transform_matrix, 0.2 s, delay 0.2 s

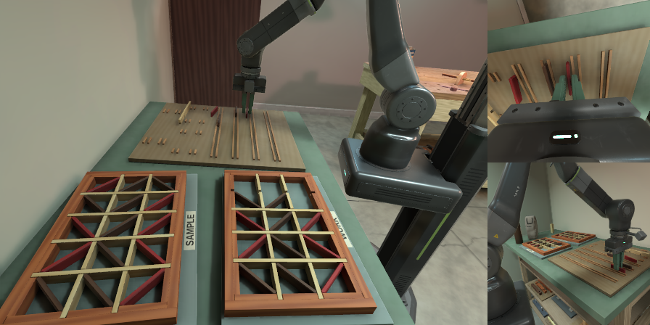R 530 -92 33, 0 0 -100, -99 -16 0, 11. Camera 388 796 368, 13 -84 -53, -98 -20 8
matrix: 0.161 -0.987 -0.001 0.530 -0.987 -0.161 -0.003 -0.092 0.003 0.002 -1.000 0.033; gripper: 0.011

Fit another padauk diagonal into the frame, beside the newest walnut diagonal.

matrix: 0.161 -0.987 0.000 0.530 -0.987 -0.161 -0.004 -0.092 0.003 0.001 -1.000 0.039; gripper: 0.000
